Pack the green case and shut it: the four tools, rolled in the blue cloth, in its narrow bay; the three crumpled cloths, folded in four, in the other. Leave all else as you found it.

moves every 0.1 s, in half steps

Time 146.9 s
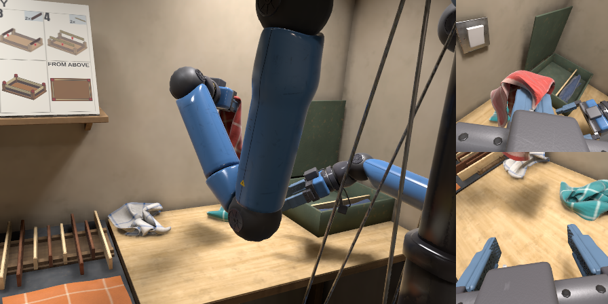C516 R546607501417553519522500597094e637573423 L507543505545531584588500453007e518577408

hold
hold
hold
hold
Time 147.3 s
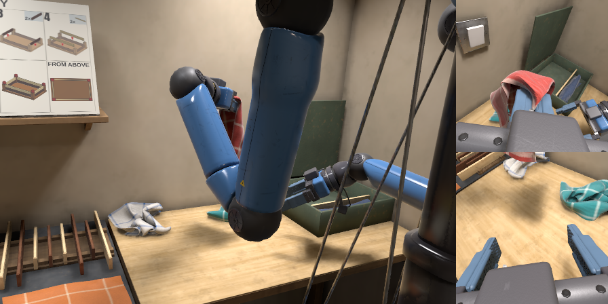C516 R546607501417553519522500597094e637573423 L507543505545531584588500453007e518577408

hold
hold
hold
hold
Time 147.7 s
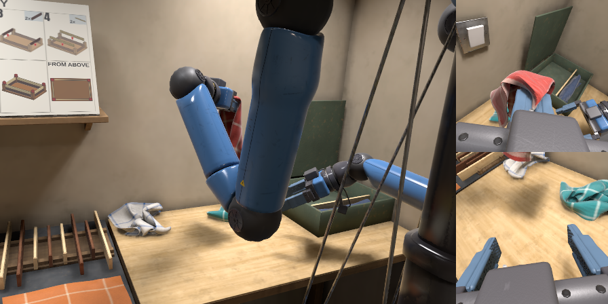C516 R546607501417553519522500597094e637573423 L507543505545531584588500453007e518577408

hold
hold
hold
hold
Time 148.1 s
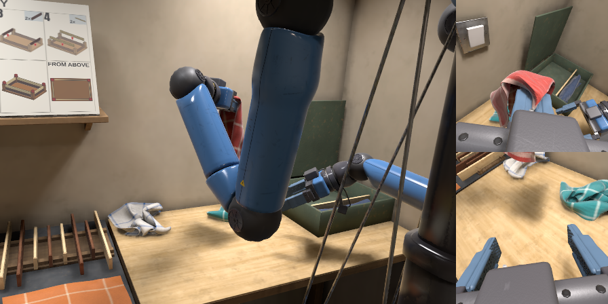C516 R546607501417553519522500597094e637573423 L507543505545531584588500453007e518577408

hold
hold
hold
hold
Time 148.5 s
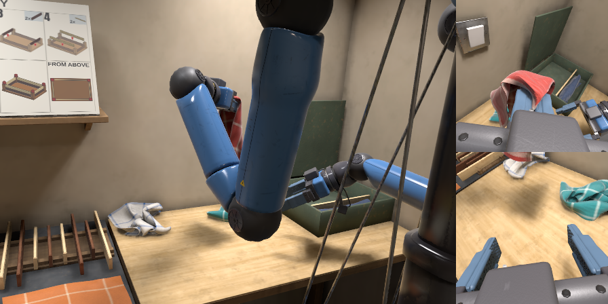C516 R546607501417553519522500597094e637573423 L507543505545531584588500453007e518577408

hold
R490490503501500503496
R481482505501500507489
R471476508502502512500
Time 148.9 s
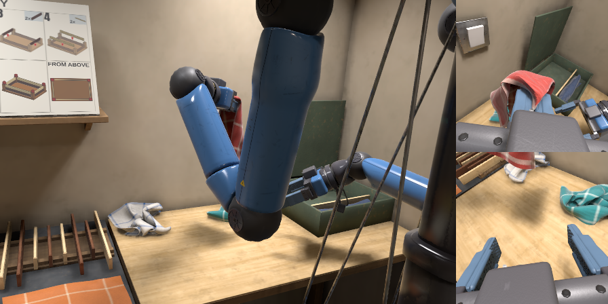C516 R543605502416551519522500597094e637573424 L507543505545531584588500453007e518577408

R461470510503502514481
R460468510505502515500
R461468510505502515493
R461468510502502516500
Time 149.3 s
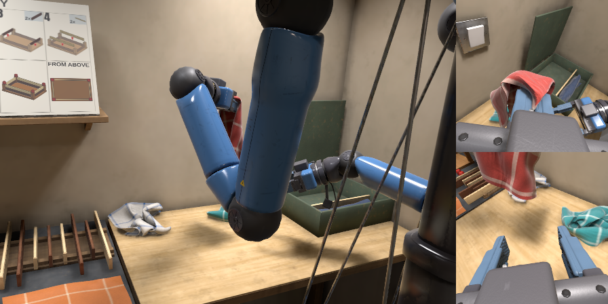C516 R535598504411541522524500597068e637574429 L507543505545531584588500453007e518577408

R462468509502502516496
R467472506504502512500
R476480506503502508500
R488490504502500505500
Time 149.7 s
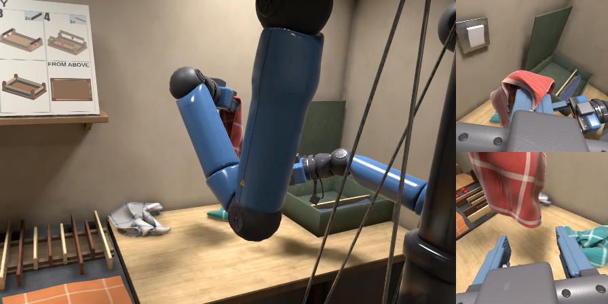C516 R528592506408532524526500597064e635575433 L507543505545531584588500453007e518577408

R497496501
hold
hold
hold
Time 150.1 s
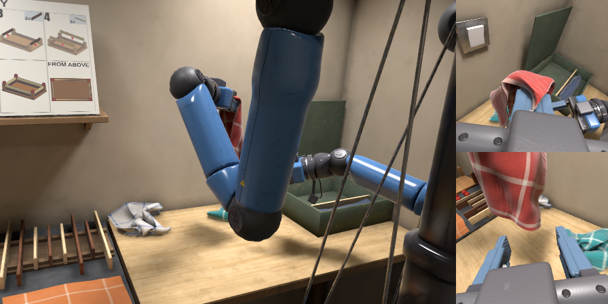C516 R527592506408531524525500597064e635576433 L507543505545531584588500453007e518577408

hold
R485506505
R470510512
R464510514
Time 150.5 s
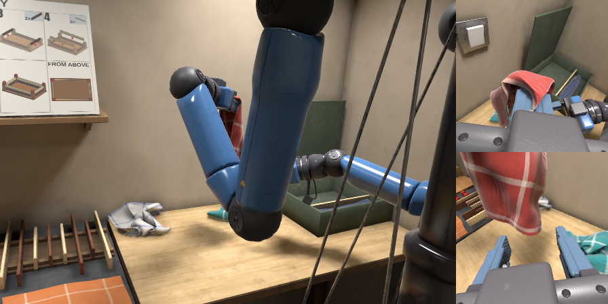C516 R523593508408531524525500597064e633576435 L507543505544531584588500453007e518577408

R465512512
R465512512
R467510513
R467510513
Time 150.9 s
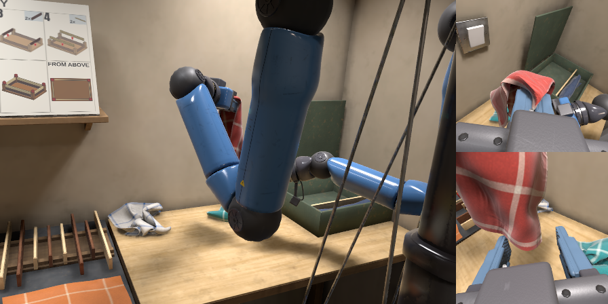C516 R515596511408531524525500597064e628577441 L507543505545531584588500453007e518577408

R470510510
R483506506
hold
hold
